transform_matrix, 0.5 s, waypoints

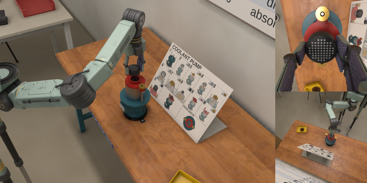R 752 -35 1027, -1 1 -100, 99 13 -1, 54. Base. Camera 393 -960 1809, 28 68 -68, 93 -38 0
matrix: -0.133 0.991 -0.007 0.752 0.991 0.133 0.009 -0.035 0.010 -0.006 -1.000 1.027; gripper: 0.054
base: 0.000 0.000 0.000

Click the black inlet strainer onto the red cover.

matrix: -0.132 0.991 -0.003 0.755 0.991 0.133 0.003 -0.041 0.004 -0.002 -1.000 1.010; gripper: 0.044
